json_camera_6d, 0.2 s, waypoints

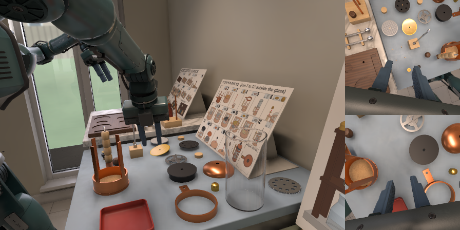R -58 69 611, 9 85 53, 99 -11 1, 30. L -272 -151 912, 46 88 12, -22 25 -94, 38. Base. Camera 367, -6 -97 -24
{"right": {"position": [-0.058, 0.069, 0.611], "rotation": [-0.071, -0.522, 0.850, 0.994, -0.113, 0.014], "gripper": 0.030}, "left": {"position": [-0.272, -0.151, 0.912], "rotation": [0.857, -0.410, -0.312, -0.225, 0.248, -0.942], "gripper": 0.038}, "base": [0.000, 0.000, 0.000]}

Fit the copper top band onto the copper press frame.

{"right": {"position": [-0.027, 0.109, 0.599], "rotation": [0.184, -0.591, 0.785, 0.961, -0.061, -0.271], "gripper": 0.030}, "left": {"position": [-0.272, -0.151, 0.912], "rotation": [0.857, -0.409, -0.312, -0.225, 0.248, -0.942], "gripper": 0.038}, "base": [0.000, 0.000, 0.000]}
